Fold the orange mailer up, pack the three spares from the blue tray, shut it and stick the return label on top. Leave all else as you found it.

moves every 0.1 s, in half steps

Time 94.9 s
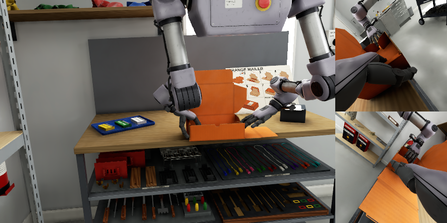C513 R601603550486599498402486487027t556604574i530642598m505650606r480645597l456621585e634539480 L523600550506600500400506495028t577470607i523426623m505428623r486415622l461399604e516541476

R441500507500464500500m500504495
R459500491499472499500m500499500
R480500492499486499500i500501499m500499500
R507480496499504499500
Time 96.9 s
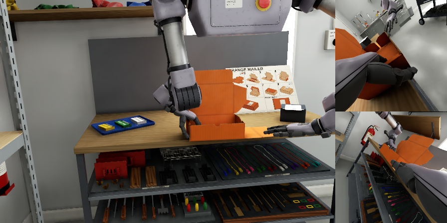C513 R618609514466591525427458554026t556604574i530643597m505647610r480645597l456622585e665507450 L523600550507600500400507495029t577471607i523426623m505428623r486415622l461399604e516541476

R460558470518524522500
R467544480515518517500m500506493
R484520491507508510500
R500504497m500499500
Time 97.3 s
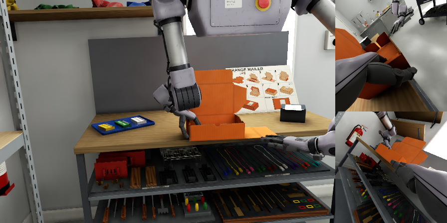C513 R611617510460583539441444558028t556604574i530643597m505651606r480645597l456622585e652517449 L523600550507600500400507495029t577470607i523425623m505427623r486415622l461399604e516541476

hold
Rm500503495
hold
hold
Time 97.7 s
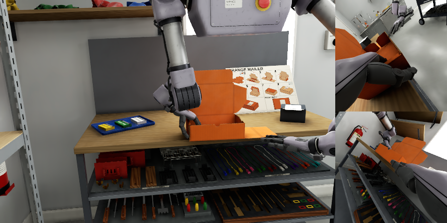C513 R611617510460583539441444558027t556604574i530643597m505649607r480645597l456622585e652517449 L523600550507600500400507495029t577471607i523426623m505427623r486415622l461399604e516541476

R504498498
hold
R504500498
hold
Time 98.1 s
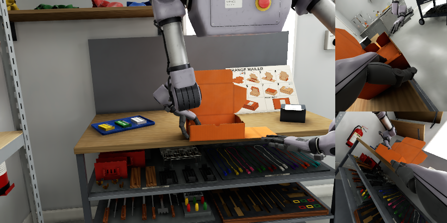C513 R611617510460583539441444558027t556604574i530643597m505650606r480645597l456622585e653517449 L523600550507600500400507495029t577471607i523426623m505427623r486415622l461399604e516541476

hold
R502528513
R502554530
R499550548501498501500
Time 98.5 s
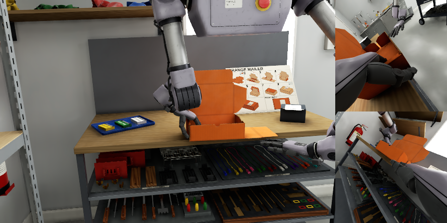C513 R611624515459583539441444557027t556604574i530643597m505650606r480645597l456622585e650522454 L523600550507600500400507495029t577471607i523426623m505427623r486415622l461399604e516541476

R500530555
R503498552500498500500
R504474545500496500500
R508456532500488500500
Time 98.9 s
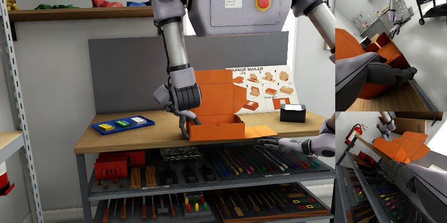C513 R611624524458582538440443556027t556604574i530643597m505650606r480645597l456622585e650526460 L523600550507600500400507495029t577471607i523426623m505427623r486415622l461399604e516541476

R509452522499478499500
R509454522498468496500
R506460525498464496500
R502464527498462496500m500506492
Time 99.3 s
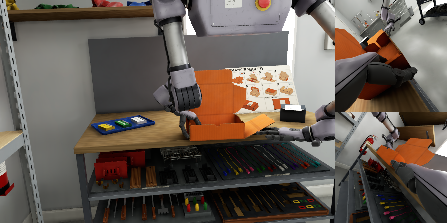C513 R613614530452584526426446540026t556604574i530643597m505647609r480645598l456622585e657522462 L523600550507600500400507495029t577471607i523426623m505428623r486415622l461399604e516541476

R501468528497462497500m500507491
R500466538497462494500m500508490
R500462547497466492500m500508489
R500454552497468492500m500508488
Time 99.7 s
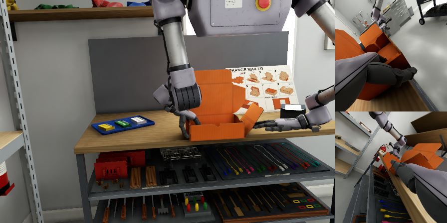C513 R613606537452587511415451520027t556604574i530643597m505650607r480645598l456622585e661523469 L523600550506600500400506495029t577471607i523426623m505428623r486415622l461399604e516541477

R501446551498474496500m500508488
R503438541500482500500m500505490
R506438525502490504500m500502494
R523460516500494511500m500503495
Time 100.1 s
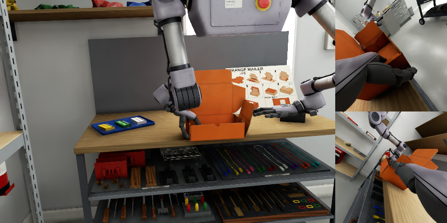C513 R614594545450587505414450509029t556604574i530643597m505654598r480645598l456622585e667521476 L523600550507600500400507495029t577471607i523426623m505428623r486415622l461399604e516541476

R544492511500496517500
R564514508502500521500m500502498
R576524503502502524500m500501500
R588524500502502524500m500501501
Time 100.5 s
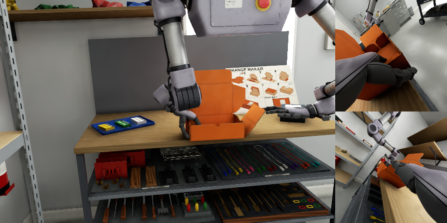C513 R627596547437577506423437508030t556604574i530643597m505656596r480645598l456622585e669520485 L523600550507600500400507495029t577471607i523426623m505428623r486415622l461399604e516541476

R585518500502502521500m500499503
R557512501502502513500m500498504
R520506499m500498504
Rm500497504
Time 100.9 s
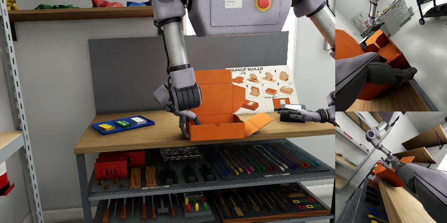C513 R636598547431572508429430508030t556604574i530643597m505655600r480645598l456622585e668522494 L523600550506600500400507495029t577471607i523426623m505428623r486415622l461399604e516541476

Rm500498503
hold
hold
Ri499494507m500487512r501488511l501497505
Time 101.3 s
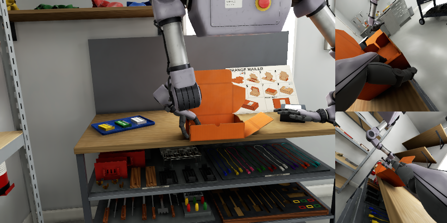C513 R636598547431572508428431508029t556604574i530643597m505653602r480644598l456622585e668522494 L523600550506600500400507495029t577471607i523426623m505428623r486415622l461399604e516541476

Ri499496506m500487512r501488512
Ri499490510m500486512r501487511
Ri499488511m500485510r501486510l501495506
Ri499487510m500485509r501486509l502493507
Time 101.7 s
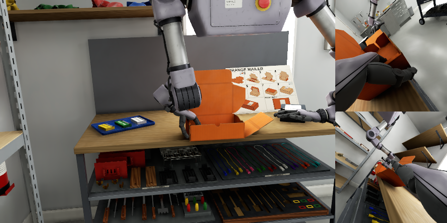C513 R636598547431572508428431508015t556604574i529631610m505636617r482629611l457618591e668522494 L523600550506600500400507495029t577471607i523426623m505428623r486415622l461399604e516541476

Ri498487509m500484508r502485508
Ri498486508m500484507r502485507l501494505
Ri498485507m500484506r502484506l502493505
Ri498485506m500483505r502484505l502493505
